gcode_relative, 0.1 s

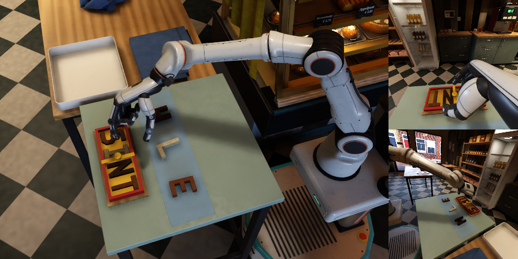R 753 -204 1022, 23 53 -82, 93 -36 3, 47, tips 21 20 176, 21 113 178, 9 62 105, -14 57 94, -31 55 84. Base. Camera 783 479 1995, -19 -54 -82, -95 31 2

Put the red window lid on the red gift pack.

M2
